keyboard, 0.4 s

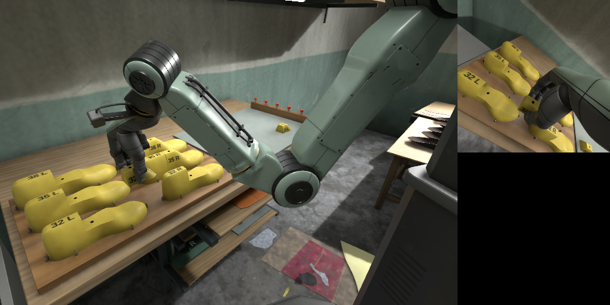R -211 308 467, 3 100 -2, -71 3 70, 30, tips 20 29 148, 30 76 150, 8 79 149, -13 51 68. Base. Camera 444, 1 48 88, 100 -2 0

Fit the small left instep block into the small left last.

> a56 f20 s64 x15
